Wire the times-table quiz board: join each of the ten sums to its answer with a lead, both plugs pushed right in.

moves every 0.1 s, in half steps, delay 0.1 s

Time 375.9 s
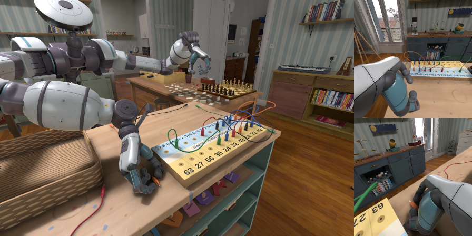C525 R484595339562577483471502404012t525535633i526581635m508554593e354519347 L528539476474588460416499554011t524464634i526419635m509446593e477543605

hold
Ri500499500
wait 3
Rt500502500i500498500
Rt499505500i500495500
hold
Ri501495500
Rt500502500i501495500
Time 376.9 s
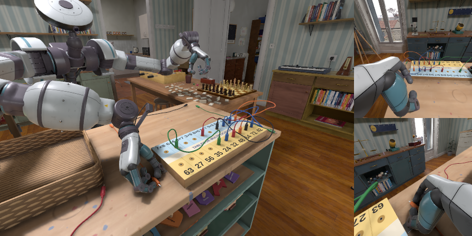C525 R484595339562577483471502404005t524539633i526576635m508554593e354519346 L529539476474588460416499554011t524464634i526419635m509446593e476543605

Rt500502500i501495500
Rt500503500i500495500
Rt500499500i500499500
Rt500502498i500497498m500500499
Rt501505497i501495496m500500496
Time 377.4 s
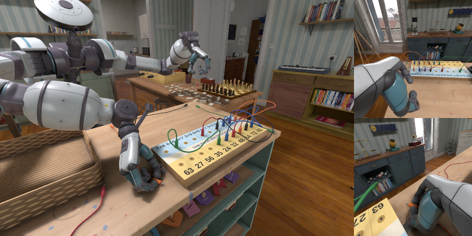C525 R484595339562577483471502404002t524541634i527571636m508554593e354519346 L528539476474588460416499554011t524464634i526419635m509446593e477543605

Rt501507497i501493496
Rt501503499i501497499m500500496
Rt500503500m500500496
Rm500500496
Ri500496498m500500496
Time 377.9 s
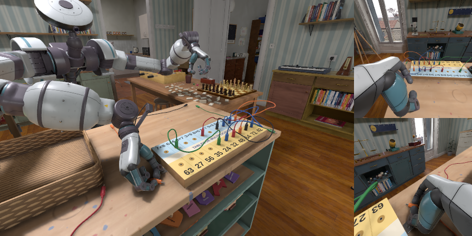C525 R484595339562577483471502404000t524542632i528570635m508554587e354519346 L529539476474588460416499554011t524464634i526419635m509446593e476543605

Rt501504499m500500496
R500486500m500500496
R497468499m500500496
R496444496501496502500i501495498m500501497e484472495
R491428491502492508500e474454493
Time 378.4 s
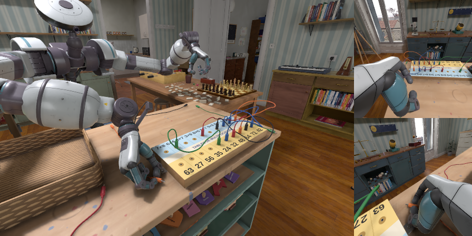C525 R483591339562577483472502404000t524543633i527570635m508554581e352517346 L529539476473588460416499554011t524464634i526419635m509446593e477543605

R486408480504484516500e464442491
R480396472504474527500m500501499e455434491
R474394461505466533500t501504499e449430492 Le501504497
R470394457503464534500t501505498i501494497e452430497 Le499504498
R465398452500466536500t501506498i501493497e455436500
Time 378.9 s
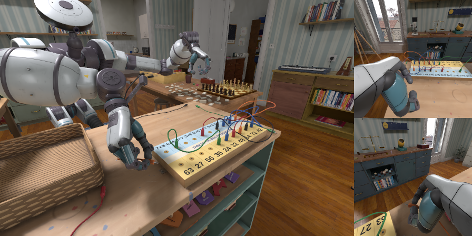C525 R478568333548588496491501400000t524543633i527570635m508556579e342501344 L529539476473588460416499554011t524464634i526419635m509446593e477544604

R464402449497466535500t501505498i501495497e465446502 Le499496503
R469402460495466536500t501504499i501496498e479448506
R477398480495466534500e495444512
R501412524492466533500i501495497e523444520
R527436564489466532500t502505498i501494497e552446528
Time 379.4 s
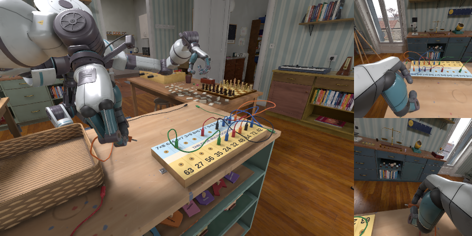C525 R470544325520598503520499402000t524543633i528569636m508556579e338487346 L528539476474588460416499554011t524464634i526419635m509446593e477543605

R550468596486466534500i501495497
R559488605486466534500i501494497
R561504606483466533500t501503499i501496497e596472544
R560508604481466529500e596470550
R560510604478468529500e595472556
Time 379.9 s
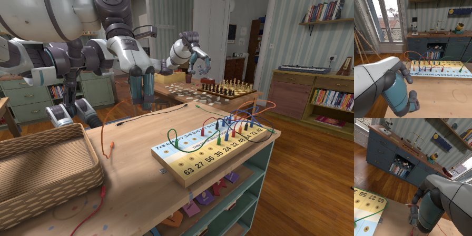C525 R481538347493599493548497412000t524543633i528569636m508556579e360478356 L529539476473588460416499554011t524464634i526419635m509446593e477543605

R561510606478468527500i500496498e595476560
R563514605478468527500e595482565
R564518602477466525500e594488567
R566522601475466521500e591492571
R567522599472468520500e589496576
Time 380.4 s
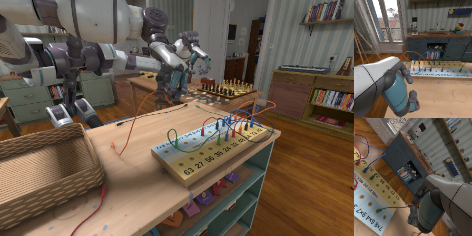C525 R496541372475592469572496430000t524543633i527570636m508556579e383474373 L529539476474588460416499554011t524464634i526419635m509446593e477543605

R568528596471468519500t501505499i501494497e588520570
R570532592470468517500t501503499i501495497e585534567
R572542587470468515500t501504499
R573546580467468514500t501506498i501494496
R568562569470470511500i501493496e568534574
